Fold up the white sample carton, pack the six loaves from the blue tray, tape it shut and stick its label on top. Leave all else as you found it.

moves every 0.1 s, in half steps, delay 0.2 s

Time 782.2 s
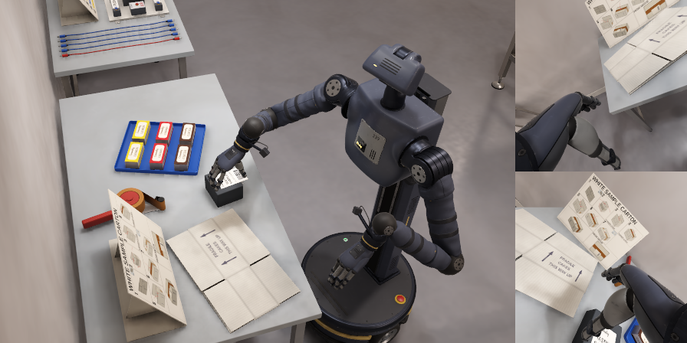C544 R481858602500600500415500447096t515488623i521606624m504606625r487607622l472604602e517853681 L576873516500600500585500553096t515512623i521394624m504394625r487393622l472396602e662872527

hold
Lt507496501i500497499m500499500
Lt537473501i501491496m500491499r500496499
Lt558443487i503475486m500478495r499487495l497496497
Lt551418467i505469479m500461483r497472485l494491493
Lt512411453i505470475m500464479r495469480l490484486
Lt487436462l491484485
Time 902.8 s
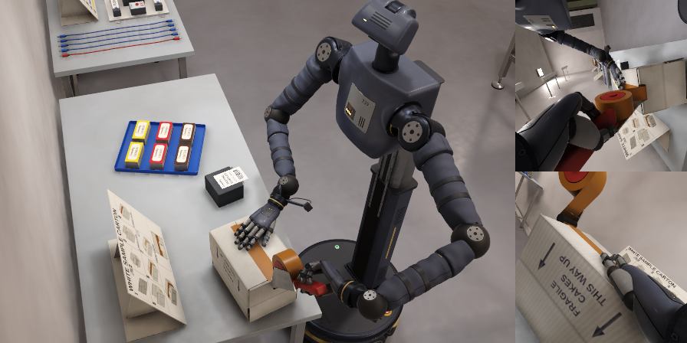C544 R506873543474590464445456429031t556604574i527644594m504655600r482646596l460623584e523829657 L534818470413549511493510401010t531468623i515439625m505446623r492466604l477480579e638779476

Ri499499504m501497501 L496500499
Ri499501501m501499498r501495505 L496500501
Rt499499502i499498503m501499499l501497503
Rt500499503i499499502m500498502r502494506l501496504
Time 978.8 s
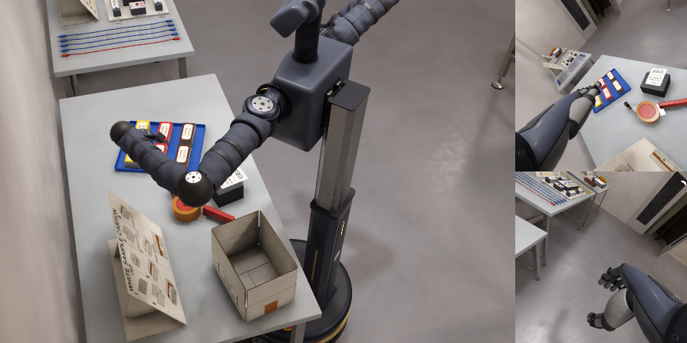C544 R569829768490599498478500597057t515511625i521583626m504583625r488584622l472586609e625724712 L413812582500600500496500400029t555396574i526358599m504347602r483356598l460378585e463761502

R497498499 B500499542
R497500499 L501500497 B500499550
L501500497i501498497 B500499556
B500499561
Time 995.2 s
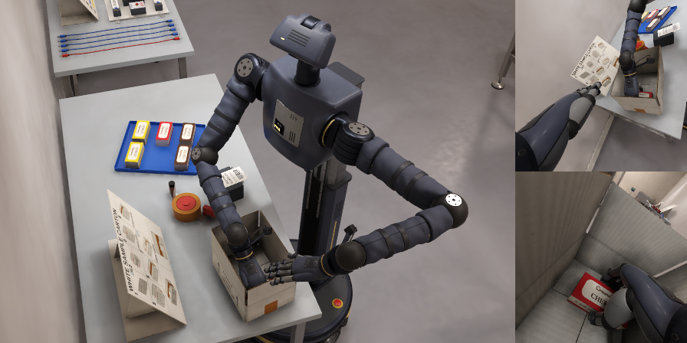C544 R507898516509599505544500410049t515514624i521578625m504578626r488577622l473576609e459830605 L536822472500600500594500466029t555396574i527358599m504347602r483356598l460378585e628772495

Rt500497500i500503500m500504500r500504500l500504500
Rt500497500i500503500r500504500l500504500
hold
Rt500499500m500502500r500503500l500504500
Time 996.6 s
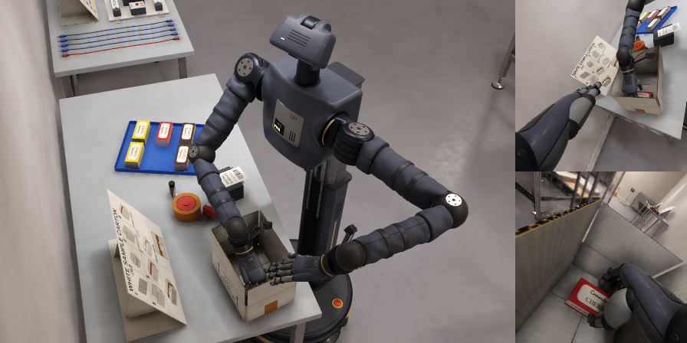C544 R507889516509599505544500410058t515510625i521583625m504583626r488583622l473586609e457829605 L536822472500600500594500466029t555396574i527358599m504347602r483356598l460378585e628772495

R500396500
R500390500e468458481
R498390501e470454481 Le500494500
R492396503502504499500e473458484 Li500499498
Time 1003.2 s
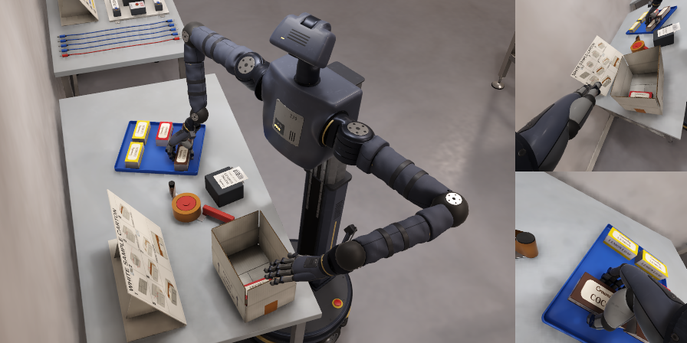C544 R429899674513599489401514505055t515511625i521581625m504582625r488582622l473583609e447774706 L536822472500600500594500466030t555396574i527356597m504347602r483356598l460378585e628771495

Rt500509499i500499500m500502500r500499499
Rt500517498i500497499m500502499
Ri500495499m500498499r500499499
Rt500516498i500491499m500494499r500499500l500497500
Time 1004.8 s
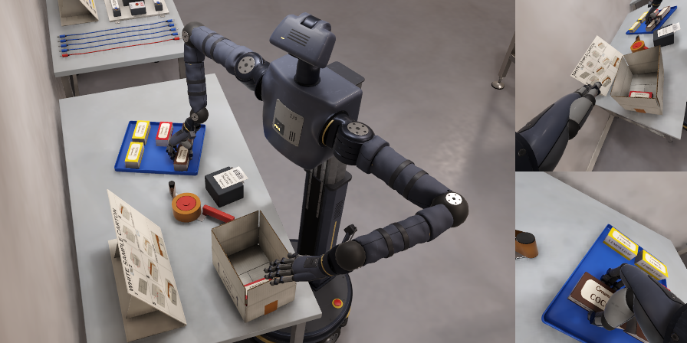C544 R429899674513599489401514505050t516514625i521578625m504578625r487578622l472575609e447774706 L536822472500600500594500466030t555396574i527356597m504347602r483356598l460378585e628771495

R500448500e551464540
R500428500e565452543 Le500498500
R499414498
R500404494497496499500
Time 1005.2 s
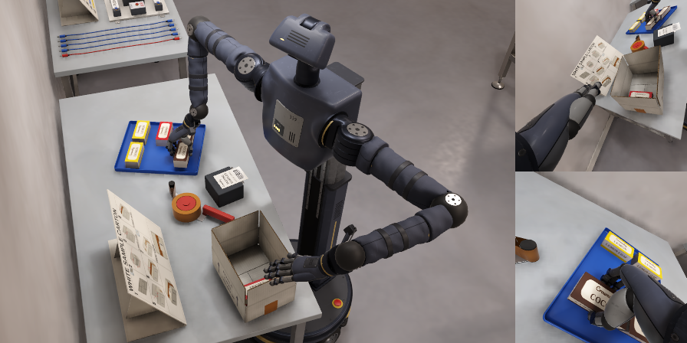C544 R429892674513599489401514505050t515514625i521578626m504578625r487578622l472576609e453769711 L536822472500600500594500466030t555396574i527356597m504347602r483356598l460378585e628772495

R497400486499490498500
R493396473500484500500
R493398460500478500500
R490406446500474500500
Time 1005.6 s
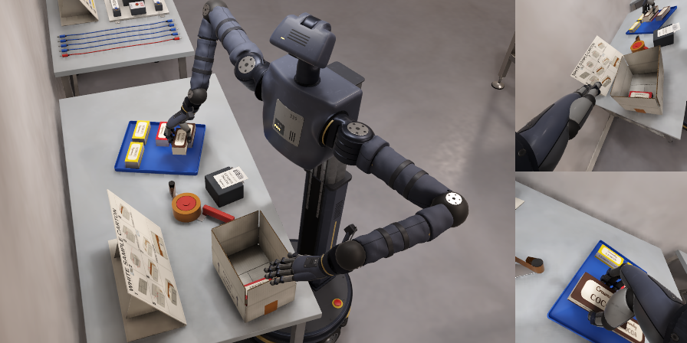C544 R429872672514598489401514502050t515514625i521578626m504578625r487578622l472576609e467755717 L536822472500600500594500466030t555396574i527356597m504347602r483356598l460378585e628771495

R489418432500472500500
R489432417500470500500
R489442405498468501500
R492454397498466501500
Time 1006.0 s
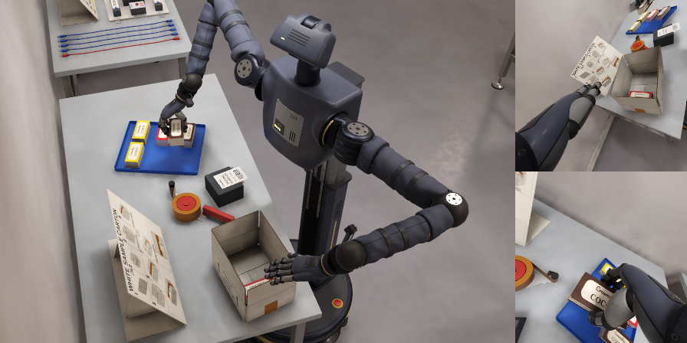C544 R427852661515599492402514485050t515514625i521578626m504578625r487578622l472576609e470740714 L536822472500600500594500466030t555396574i527356597m504347602r483356598l460378585e628771495

R497466393498466501500
R502478389500466500500e438528474
R507488385500468500500
R512494386498468501500
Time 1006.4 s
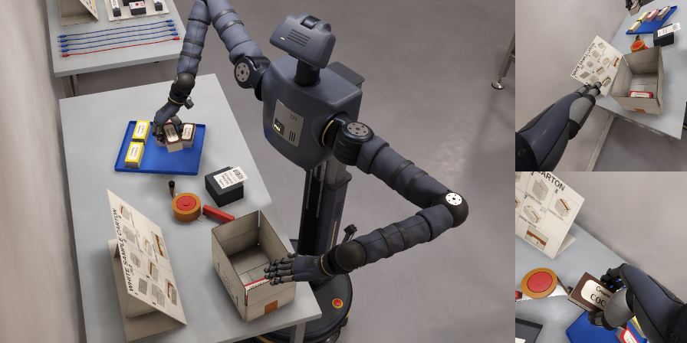C544 R426842640517599496409514461050t515514625i521578626m504578625r487578622l472576609e461737708 L536822472500600500594500466030t555396574i527356597m504347602r483356598l460378585e628771495

R516494387498466501500
R523496393498468501500
R527498400498470501500e466702469
R533498398498470501500e470696436
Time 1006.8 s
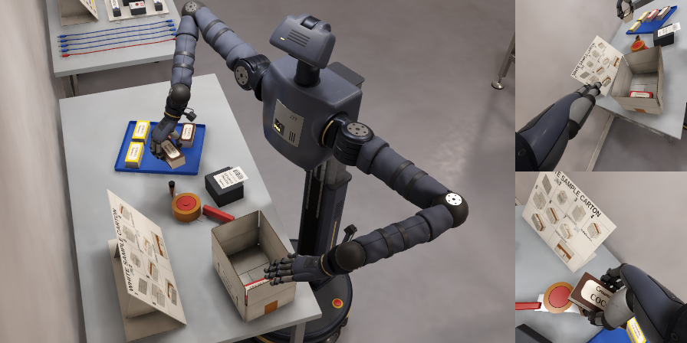C544 R428841616517598501421514440050t515514625i521578626m504578625r487578622l472576609e447757705 L536822472500600500594500466030t555396574i527356597m504347602r483356598l460378585e628771495

R539498392498468501500e468666405
R547498391500466500500
R552500393500466500500
R559500400498464501500
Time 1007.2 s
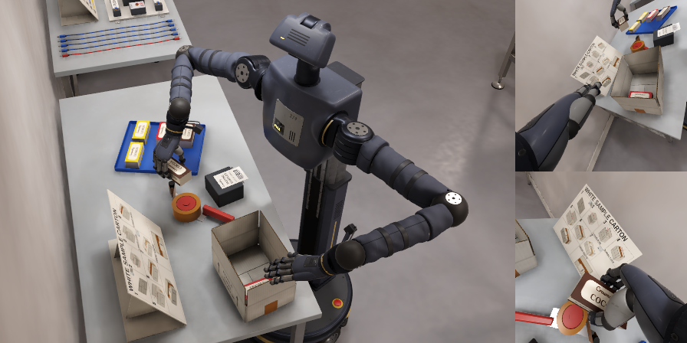C544 R435841595517598504437514424050t515514625i521578626m504578625r487578622l472576609e440796693 L536821472500600500594500466030t555396574i527356597m504347602r483356598l460378585e628771495

R565502406498464501500
R571502410500464500500
R573502412500464500500
R577502415498464501500
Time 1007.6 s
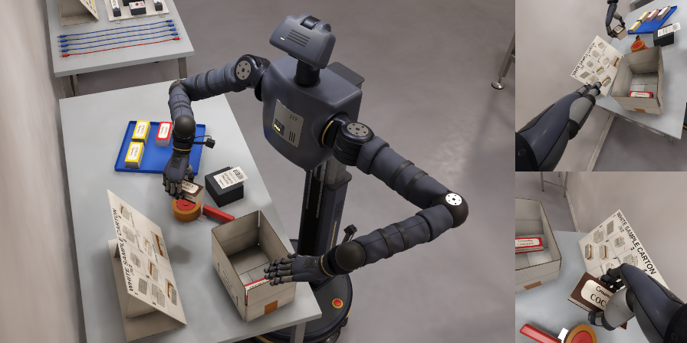C544 R447841573515598508459514410050t515514625i521578626m504578625r487578622l472576609e435814667 L536822472500600500594500466030t555396574i527356597m504347602r483356598l460378585e628771495

R583504421498464501500
R589504427500462500500
R591502433500458500500
R595502438497456499500
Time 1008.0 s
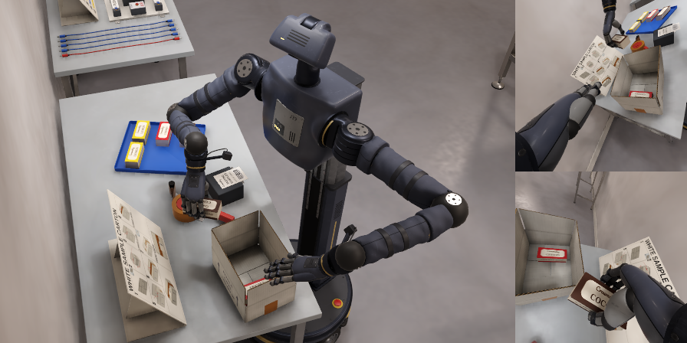C544 R463842555512599512484514402050t515514625i521578626m504578625r487578622l472576609e436821644 L536822472500600500594500466030t555396574i527356597m504347602r483356598l460378585e628771495

R597502444497454499500
R592500454500454500500
R583498463500454500500
R559500476499462498500
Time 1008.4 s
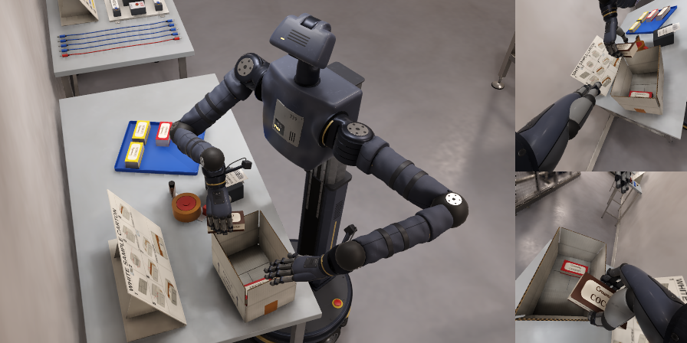C544 R483843542508598515516514402050t515514625i521578626m504578625r487578622l472576609e440823623 L536822472500600500594500466030t555396574i527356597m504347602r483356598l460378585e628771495

R538500487497472499500
R518498496497484499500
R504498501
R498498501500500500500
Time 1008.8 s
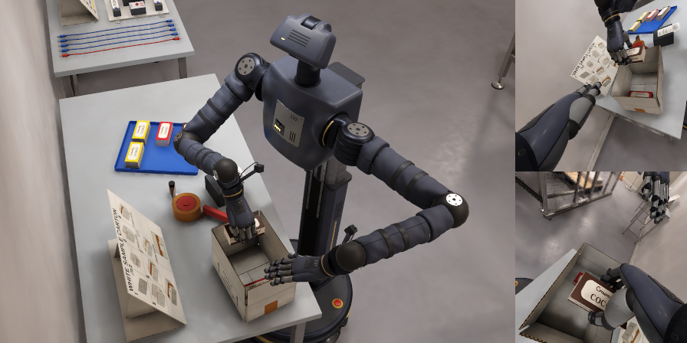C544 R497843536503598517543514411050t515514625i521578626m504578625r487578622l472576609e445822611 L536822472500600500594500466030t555396574i527356597m504347602r483356598l460378585e628771495

hold
hold
R500514500
R500532500
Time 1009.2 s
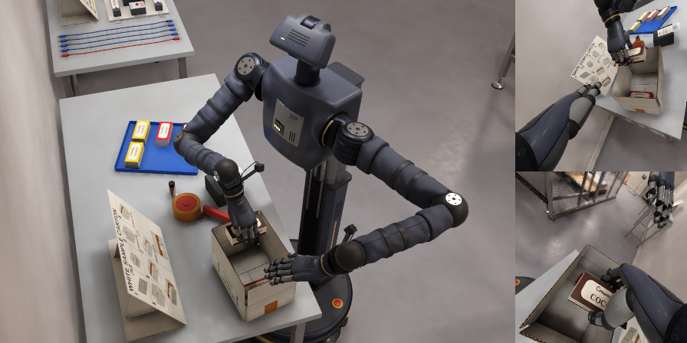C544 R497843536503599517545514412050t515514625i521578626m504578625r487578622l472576609e445822611 L536822472500600500594500466030t555396574i527356597m504347602r483356598l460378585e628771495

R501556502
R499572503t500515498i499491499r501498499l501499500
R498582501
R498584501
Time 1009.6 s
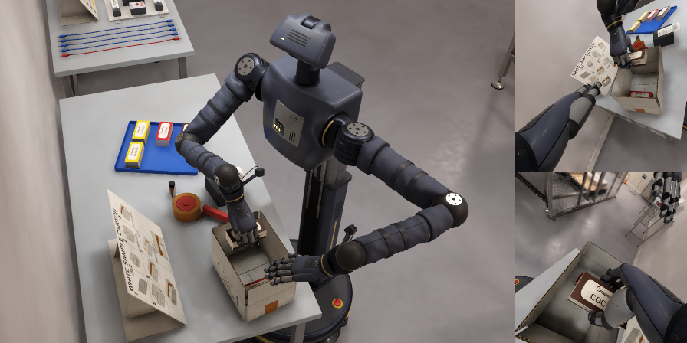C544 R497849536503599517545514412050t515514625i521578626m504578625r487578622l472576609e446824613 L536822472500600500594500466030t555396574i527356597m504347602r483356598l460378585e628771495

R501584502
R500584500
R500584500
R500584500
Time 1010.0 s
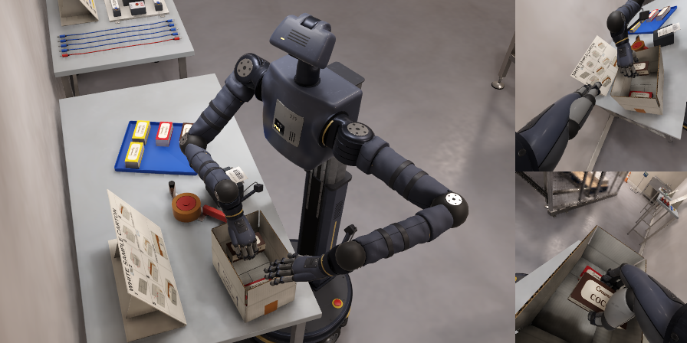C544 R497867536503598517545514412050t515514625i520578626m504578625r488578621l473576609e449830619 L536822472500600500594500466030t555396574i527356597m504347602r483356598l460378585e628771495

R501580502
R501574502
R502560499
R502546495
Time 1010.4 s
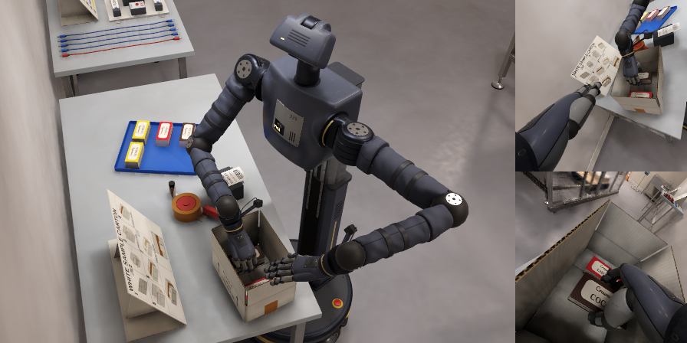C544 R497883536503598517545514412050t515514625i520578626m504578625r488578621l473576609e454835622 L536822472500600500594500466030t555396574i527356597m504347602r483356598l460378585e628771495

R506530485
R511518477m500496500r500499500l499500500
R515510470
R516506467
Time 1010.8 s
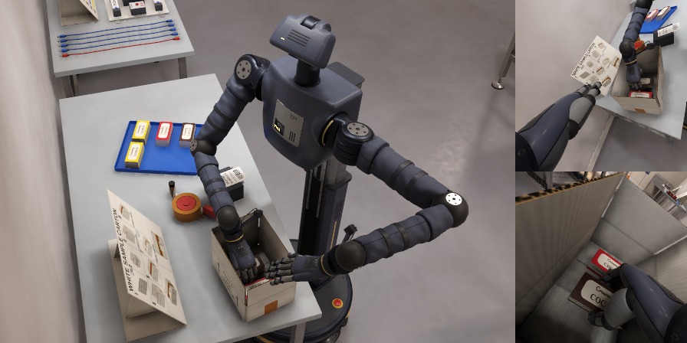C544 R498896535503598517545514412049t515514625i520578626m504578625r488578621l473576609e457837621 L536822472500600500594500466030t555396574i527356597m504347602r483356598l460378585e628771495

R514504474
R507502485
R502502495
hold
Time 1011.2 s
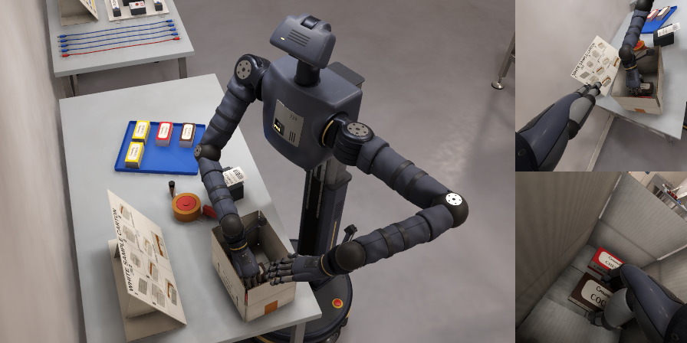C544 R501898528503598517545514412050t515514625i520578626m504578626r488578621l472576609e461837615 L536822472500600500594500466030t555396574i527356597m504347602r483356598l460378585e628771495

hold
hold
Rt500512499i500493499m500497499r500499500l501499500
Rt500504500i500498500m500499500l500499500
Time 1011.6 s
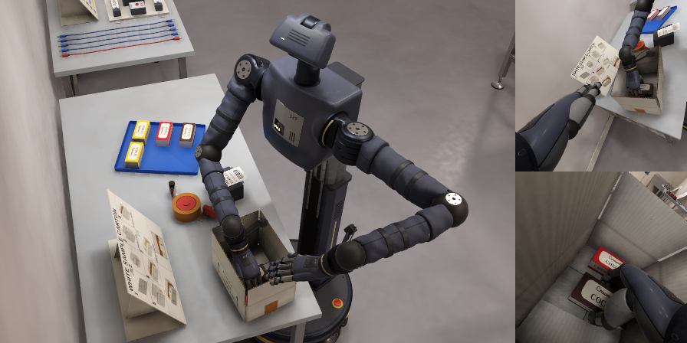C544 R501898528503599517545514412050t515514625i520578626m504578626r488578621l472576609e462837614 L536822472500600500594500466030t555396574i527356597m504347602r483356598l460378585e628771495

R500500500t500499500i500501500m500501500r500501500l500501500
Rt500498500i500502500m500502500r500502500l500503500
Rt500497500i500503500m500504500r500504500l500504500
Rt500497500i500504500m500504500r500504500l500504500
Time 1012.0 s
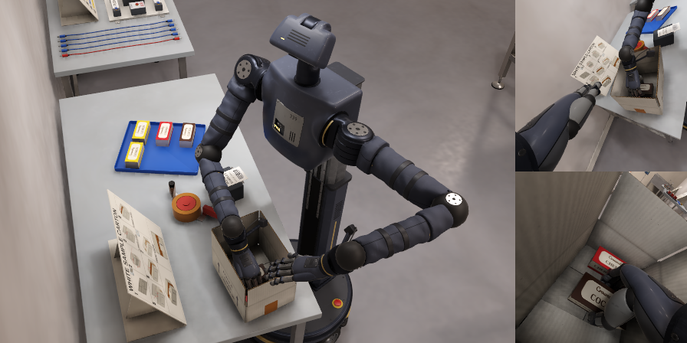C544 R501898528503599517545514412052t515512625i520579626m504579626r488578621l472576609e462837614 L536822472500600500594500466030t555396574i527356597m504347602r483356598l460378585e628771495

Ri500503500m500504500
hold
Rm500502500
hold
